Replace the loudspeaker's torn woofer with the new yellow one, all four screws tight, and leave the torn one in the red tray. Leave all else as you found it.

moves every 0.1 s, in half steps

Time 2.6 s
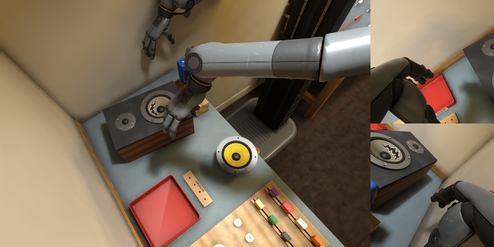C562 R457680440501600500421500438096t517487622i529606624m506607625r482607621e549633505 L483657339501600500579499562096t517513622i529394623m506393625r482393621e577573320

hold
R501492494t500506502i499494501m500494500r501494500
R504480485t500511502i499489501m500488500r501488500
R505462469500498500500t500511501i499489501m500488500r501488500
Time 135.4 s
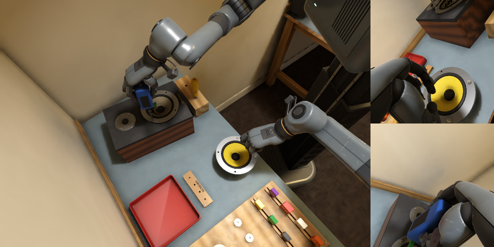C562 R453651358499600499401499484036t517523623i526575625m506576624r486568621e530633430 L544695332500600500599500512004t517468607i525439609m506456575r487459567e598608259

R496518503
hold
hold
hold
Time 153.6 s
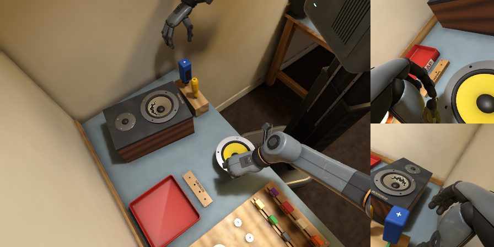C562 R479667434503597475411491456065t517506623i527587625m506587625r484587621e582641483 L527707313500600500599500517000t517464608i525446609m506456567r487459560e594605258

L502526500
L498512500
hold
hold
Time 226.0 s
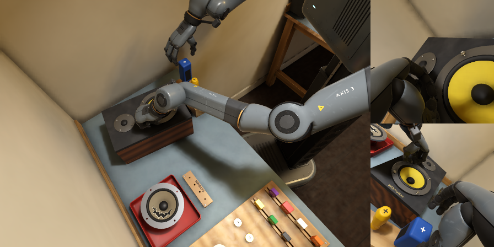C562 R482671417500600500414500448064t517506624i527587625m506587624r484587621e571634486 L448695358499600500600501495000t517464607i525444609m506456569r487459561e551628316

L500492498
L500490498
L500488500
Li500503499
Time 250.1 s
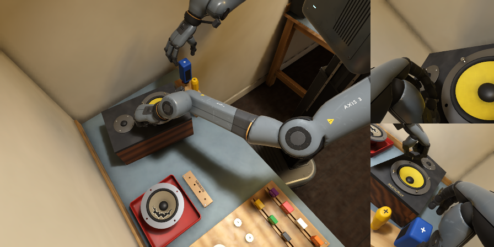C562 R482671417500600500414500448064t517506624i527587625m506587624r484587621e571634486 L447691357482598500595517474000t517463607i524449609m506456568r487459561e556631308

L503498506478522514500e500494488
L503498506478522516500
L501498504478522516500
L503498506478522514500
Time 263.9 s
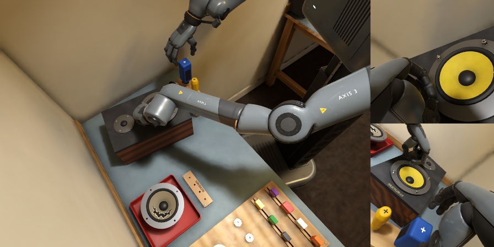C562 R482671417500600500414500448064t517506624i527587625m506587624r484587621e571634486 L448694358500600500581500441000t518463607i524448608m506456569r487459562e550626316

Lt500504501i501493501m500500504r500501503
Lt500507501i501490501m500500506r500501505
Li501491501
hold
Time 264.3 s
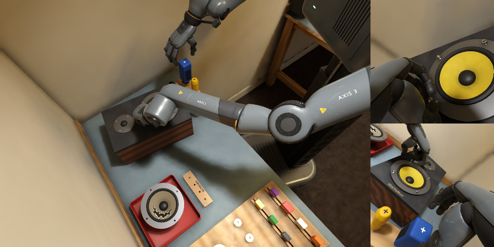C562 R482671417500600500414500448064t517506624i527587625m506587624r484587621e571634486 L448694358500600500581500441005t518469608i525439609m506456575r487460566e550626316

Li500498500
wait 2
L495500497
L491500495
L483500495
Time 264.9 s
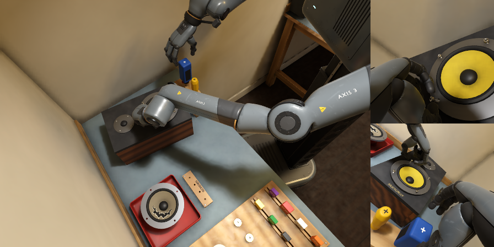C562 R482671417500600500414500448064t517506624i527587625m506587624r484587621e571634486 L447694358500600500581500441007t518470608i525438609m506456575r487460567e549625317

L480502491
L483502493
L489502494
hold
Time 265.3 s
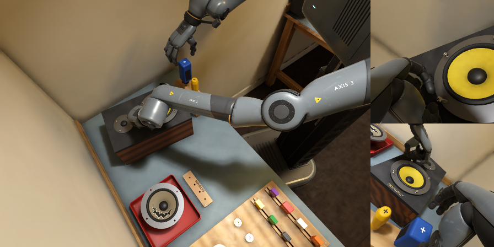C562 R482671417500600500414500448064t517506624i527587625m506587624r484587621e571634486 L444695356500600500581500441007t518470608i525438609m506456575r487460567e545621322

L500500498
hold
Lt500494500i500505500
hold
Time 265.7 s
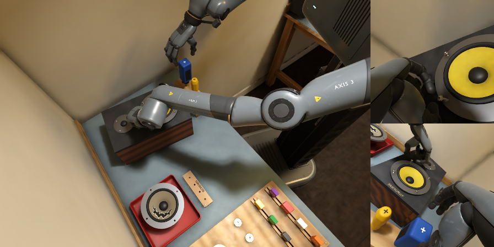C562 R482671417500600500414500448064t517506624i527587625m506587624r484587621e571634486 L443695356500600500581500441006t518469608i525438609m506456575r487460567e545621322

Li500505500
Lt500497500i500505500
Li500505500
Lt500498500i500505500
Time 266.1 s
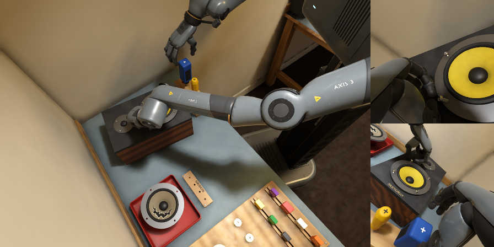C562 R482671417500600500414500448064t517506624i527587625m506587624r484587621e571634486 L443695356500600500581500441000t518464608i525445609m506456575r487460567e545621322

Lt500497500i500505500
Lt500496500
Lt500496500
Lt500500499i500501499
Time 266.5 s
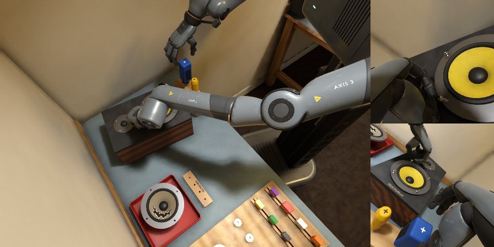C562 R482671417500600500414500448064t517506624i527587625m506587624r484587621e571634486 L443695356500600500581500441000t517461608i524449609m506456575r487460567e545621322

Lt500498498i500503498m500500498r500500499
Lm500500497r500500497
hold
L502500502m500500497r500500497
L507500503m500500497r500500498
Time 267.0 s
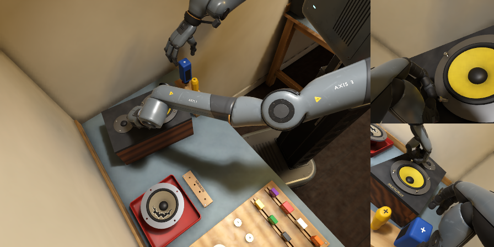C562 R482671417500600500414500448064t517506624i527587625m506587624r484587621e571634486 L444695356500600500581500441000t517461607i524450609m506456571r487460563e545621322

L509500505r500499498
L511498504r500499498
L509498505t501497499i500503499
L509500505t501494498i500505497m500500498
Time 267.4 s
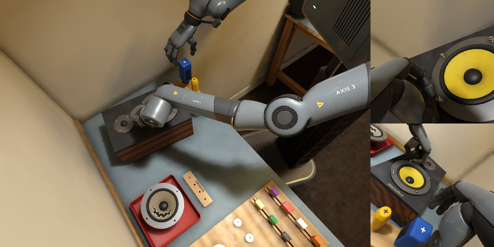C562 R482671417500600500414500448064t517506624i527587625m506587624r484587621e571634486 L446694357500600500581500441000t517461607i524450609m506456569r487459561e547624319

L509500505t501494497i499506496m500500497r500499498e504504485
L507498503r500500497
L504498501m500500497r500499497
Li500505497m500500497r500499497
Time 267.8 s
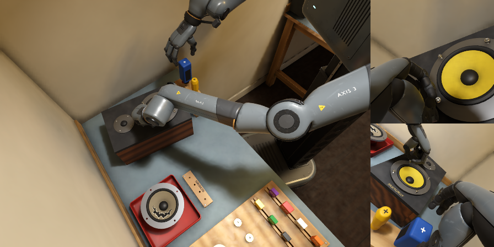C562 R482671417500600500414500448064t517506624i527587625m506587624r484587621e571634486 L447694358500600500581500441000t517460607i524451608m506456566r487458558e548625317

L500500500
Lm500499498
hold
hold
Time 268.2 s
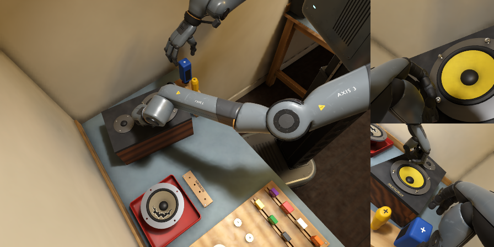C562 R482671417500600500414500448064t517506624i527587625m506587624r484587621e571634486 L447694358500600500581500441000t517460607i524451608m506455563r486457557e548625317

L498494500t501499500i500501500
L498488500t501500500m500501502r500501501
L504484501i500500499m500501503r500501502
L515482504m500501504r500501503
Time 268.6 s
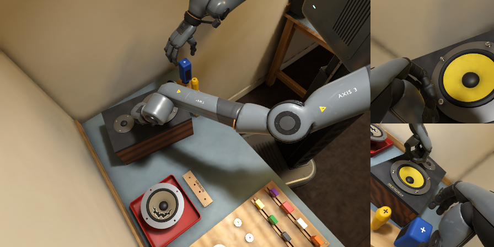C562 R482671417500600500414500448064t517506624i527587625m506587624r484587621e571634486 L448692358500600500581500441000t517461607i524450609m506456566r487458558e548625315

L527488505i500501499
L534496506t500499499m500500502r500500502
L527510505
L515518506m500500501
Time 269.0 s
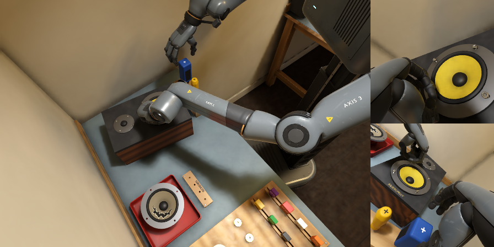C562 R482671416500600500414500448064t517506624i527587625m506587624r484587621e571634486 L454692359500600500581500441000t517461607i524450608m506456568r487458560e553629310

L505520503
L500518502
hold
hold
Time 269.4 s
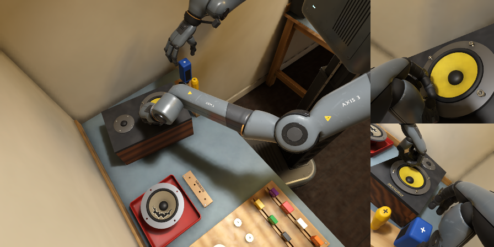C562 R482671417500600500414500448064t517506624i527587625m506587624r484587621e571634486 L454695360500600500581500441000t517461607i524450608m506456568r487458560e554630311

hold
hold
L498500500
L494502501
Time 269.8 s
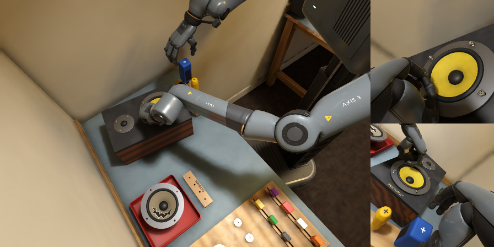C562 R482671417500600500414500448064t517506624i527587625m506587624r484587621e571634486 L454695360500600500581500441000t517461607i524450608m506456568r487458560e553630311

L492500503t501498499i500502499
L492498501t501498500
L492498499
L494498499
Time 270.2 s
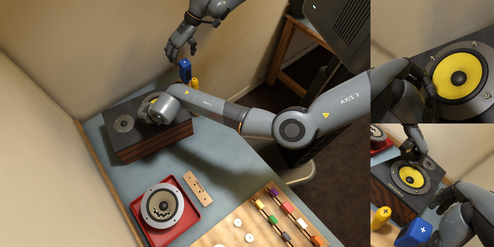C562 R482671417500600500414500448064t517506624i527587625m506587624r484587621e571634486 L452695360500600500581500441000t517461607i524450608m506456568r487458560e552629313

L494500499t501497499i500503499r500501501
Lt501495497i499505497m500500499r500501500
Lt501494497m500500498r500500498
Li500505497m500500497
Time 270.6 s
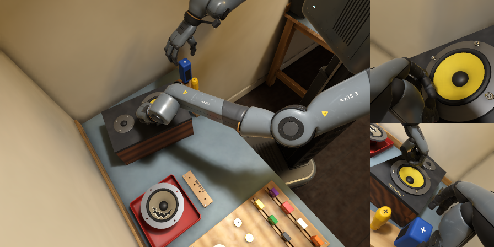C562 R482671417500600500414500448064t517506624i527587625m506587624r484587621e571634486 L451695360500600500581500441000t516460607i524451608m506456567r487459560e551628314

Lm500500497r500499497
Lt502495498r500499498
L500498500t502497499i500503498m500500497r500499498
L502494500t501500500i500501500m500499499r500499499
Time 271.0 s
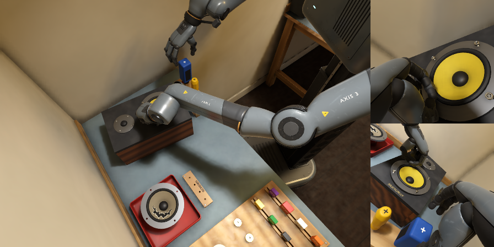C562 R482671417500600500414500448064t517506624i527587625m506587624r484587621e571634486 L451695360500600500581500441000t517460607i524451608m506456564r486458557e551628314

L502488500i500500499m500500502r500500501
L499478496i500500499m500500504r500501503
L495470493
L490470491m500500502r500501502
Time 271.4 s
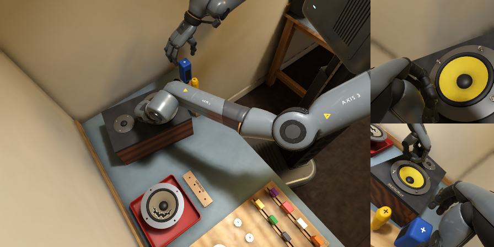C562 R482671417500600500414500448064t517506624i527587625m506587624r484587621e571634486 L451690359500600500581500441000t517461607i524449608m506456567r487458559e551627312

L488478490r500500502
L493488493m500500501r500500501
hold
hold
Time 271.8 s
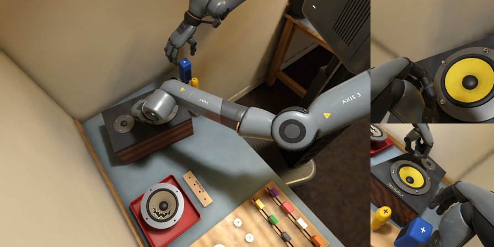C562 R482671417500600500414500448064t517506624i527587625m506587624r484587621e571634486 L449687358500600500581500441000t517461607i524449608m506456568r487458561e550626311

R506506497 L502492498i500501500
R509516494 L506482497502498500500t500506504i500494504m500500502r500501502
R513528492 L515474491508496501500t500517507i502479508m500500505r500501504
R513536492 L528472485517494503500t499528509i503469509m500500506r500501505
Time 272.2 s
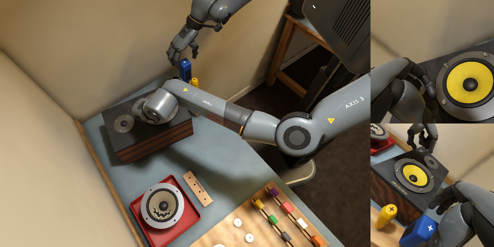C562 R484675415500600500414500448064t517506624i527587625m506587624r484587621e573635486 L451683357499600504582503443007t517470612i525438614m506456571r487459563e552627308

R509542494 L543476476525490504500t501523506i503472506r500500504
R506544497 L552482471531486503500t501516504
R502542500 L556486470533486502500t501509501m500500501r500500501
R500540500 L556486470533486502500t500505501
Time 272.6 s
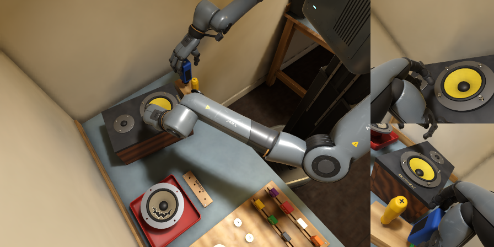C562 R485685415500600500414500448064t517506624i527587625m506587624r484587621e575638484 L462679351495596527587517454039t517491617i527415618m506456575r487459566e567635296

R500530500 L556488472533486502500
R502520500 L556490472533486502500
L558490472533486502500e582520470
R500502500 L556488472533486502500
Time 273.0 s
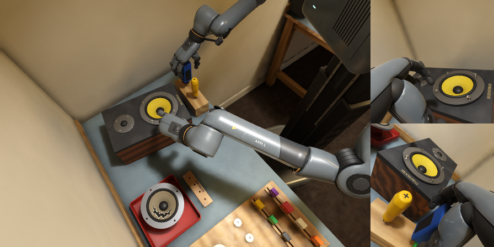C562 R485689415500600500414500448064t517506624i527587625m506587624r484587621e576639483 L475676346489587549591529470040t517493618i527415618m506456575r487460567e585641289

L556490472533486502500
L556490474531486503500
L554490474531486503500
L551492475529486503500
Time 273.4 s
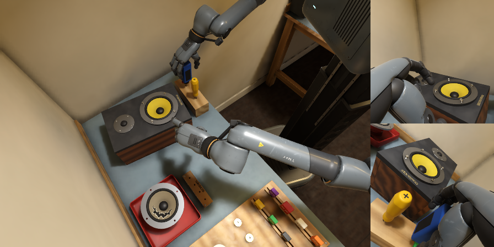C562 R485689415500600500414500448064t517506624i527587625m506587624r484587621e576639483 L486673340481573566593536488040t517493618i527415618m506456575r487460567e603644286

L538494483523490502500
L523496490514496502500
L510498496506498501500
hold
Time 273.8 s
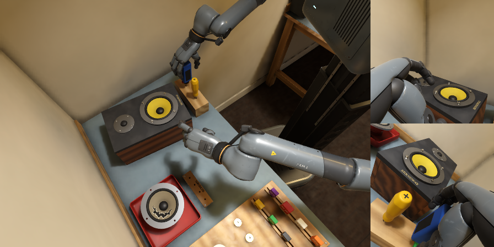C562 R485689415500600500414500448064t517506624i527587625m506587624r484587621e576639483 L491672339477566571592538495040t517493618i527415618m506456575r487460567e611644285

hold
hold
Li500499501
Lt515494502i501490501m500500505r500500501
Lt542470498i503472498m500489531r500501516
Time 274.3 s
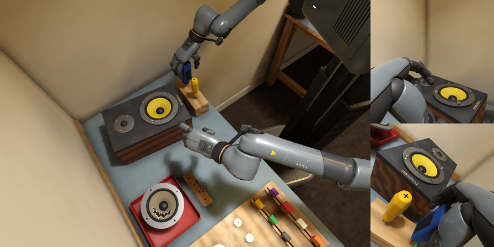C562 R485689415500600500414500448064t517506624i527587625m506587624r484587621e576639483 L491672339477566571593537494041t519492618i527413619m506456576r487460567e611644285

Lt554445483i505454486m500446550r499474547
Lt540427465i505458482m500403529r494424547
Lt507429457m500401496r492402519
Lt488453470i501488490r493421489
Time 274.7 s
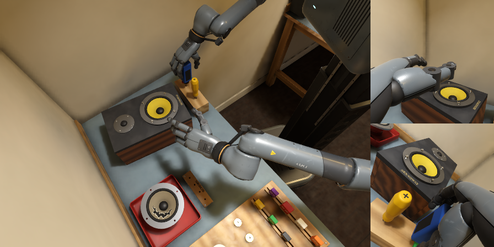C562 R485689415500600500414500448064t517506624i527587625m506587624r484587621e576639483 L490672339478566571593537494038t577422589i532365604m506371619r482397621e611644285

Lt483476486i501494494m500486491r496464481
Lt489494500i500499500m500507506
Lt492506509i499511510m500555522r502520512
Lt489514515i498519516m500596495r507575512
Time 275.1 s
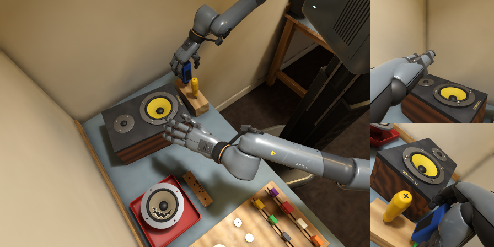C562 R485689415500600500414500448064t517506624i527587625m506587624r484587621e576639483 L490672339478566571593537494024t561399576i533360600m506357611r479361602e611644285

Lt481520516i497523516m500595456r508599476
Lt480517511m500557440r506577444
Lt485509505
Lt493506502i499506503
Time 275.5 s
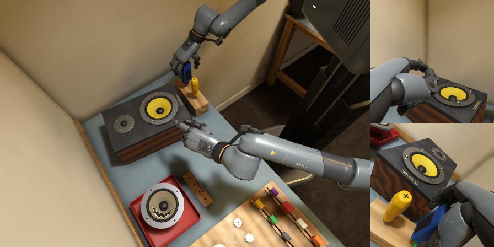C562 R485689415500600500414500448064t517506624i527587625m506587624r484587621e576639483 L490672339478566571593537494000t539420594i530385618m506460570r487463567e611644285

Lt497503502i499505503m500500495r500499492
Rt500502500i500497500m500497500r500497500 Lt498502501
Rt500505500i500495500m500495500r500495500 Lt499501501
Lt499500499
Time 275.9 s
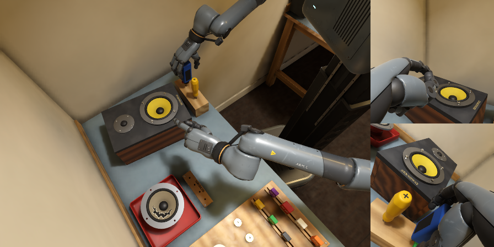C562 R485689415500600500414500448062t517507624i527586625m506586624r484586621e576639483 L490672339478566571593537494000t536423595i530389620m506460565r487462560e611644285

Rt500504500i500495500m500495500r500495500
Rt500504500i500495500m500495500r500495500
Rt500504500i500495500m500495500r500495500
Rt500504500i500495500m500499500r500499500
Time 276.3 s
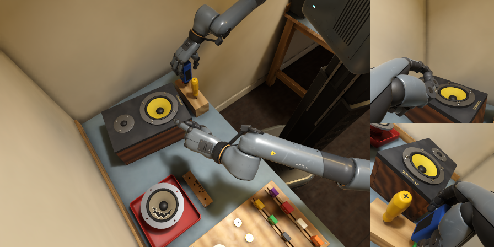C562 R485689415500600500414500448050t517513624i526579625m506580625r484580621e576639483 L490672339478566571593537494000t535422594i530390621m506460565r487462559e611644285

Rt500504500i500495500m500501500r500501500
Rt500504500i500495500
Rt500504500i500501500
Rt500504500i500501500
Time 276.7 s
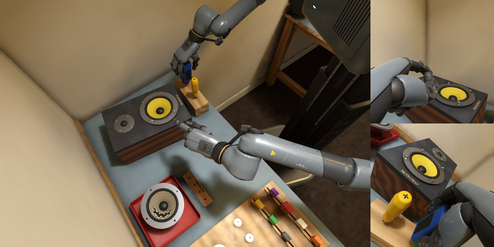C562 R485689415500600500414500448044t517518624i526577625m506580625r484581621e576639483 L490672339478566571593537494000t535422594i530390621m506460565r487462559e611644285

Rt500504500
Rt500504500
Rt500504500
Rt500504500
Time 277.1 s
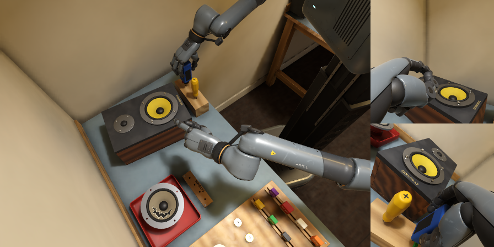C562 R485689415500600500414500448040t517523624i526578625m506581625r484581621e576639483 L490672339478566571593537494000t535422594i530390621m506460565r487462559e611644285

Rt500504500
Rt500499500
Rt501510497i499493499m500496499r500498500
Rt502522493i499486497m500492498r500497500
Rt503531489i498481496m500490498r500495499
Rt502528490r500495499
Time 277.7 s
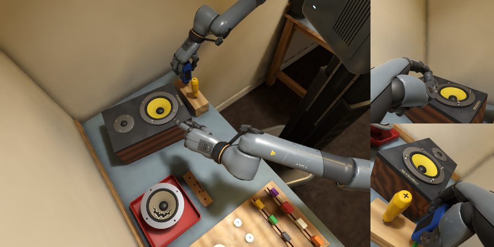C562 R485689415500600500414500448035t517526623i526575624m506579624r484580621e576639483 L490672339478566571593537494000t535422594i530390621m506460565r487462559e611644285

Rt502528490i499482496m500490498r500495499
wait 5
R500498500
hold
hold
R500486500
R500472500
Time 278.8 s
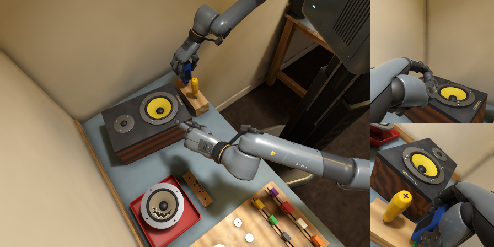C562 R485688415500600500414500448034t517526623i526575624m506579624r485579621e576639483 L490672339478566571593537494000t535422594i530390621m506460565r487462559e611644285

R500452498
R502434498
R500420500
R500416500
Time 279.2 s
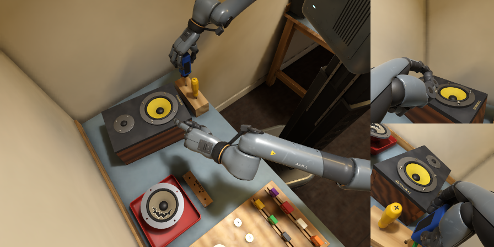C562 R485675415500600500414500448034t517526623i526575624m506579624r485579621e574636485 L490672339478566571593537494000t535422594i530390621m506460565r487462559e611644285

R500412500
R500406500
R499400496
R499404492500502500500
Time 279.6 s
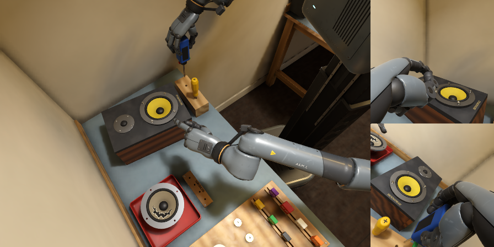C562 R485658415500600500414500448034t517526623i526575624m506579624r485579621e567632488 L490672339478566571593537494000t535422594i530390621m506460565r487462559e611644285

R493422473500506500500
R487444449500510500500
R481470422500516500500
R478490406500520500500
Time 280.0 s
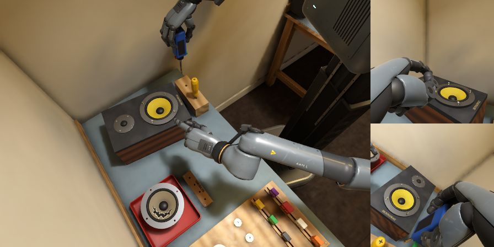C562 R482643405500600500411500455034t517526623i526575624m506579624r485579621e553631482 L490672339477566571593537494000t535422594i530390621m506460565r487462559e611644285

R477498399500522500500
R477498399500522502500
R478496396500522502500
R479498402500520502500
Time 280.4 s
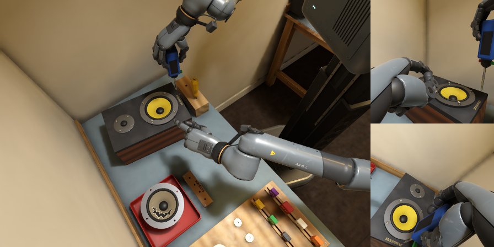C562 R477643382500600500404500471034t517526623i526575624m506579624r485579621e536634463 L490672339478566571593537494000t535422594i530390621m506460565r487462559e611644285

R481500412500518502500
R486504429500514500500
R493506457498510500500
R497506482
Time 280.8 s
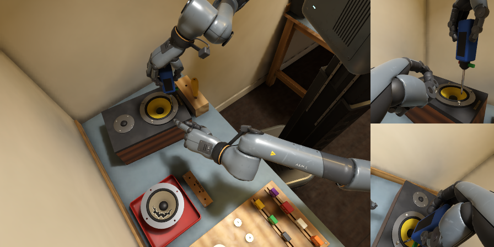C562 R473644367500600501402500481034t517526623i526575624m506579624r485579621e529633448 L490672338478566571593537494000t535422594i530390621m506460565r487462559e611644285

R500502498
hold
hold
hold
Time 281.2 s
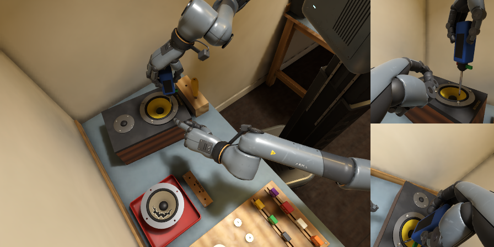C562 R473645366500600500402500482034t517526623i526575624m506579624r485579621e529634447 L490672339478566571593537494000t535422594i530390621m506460565r487462559e611644285

Le499494492
Le490474465
L500498502e480452441
Le472440434
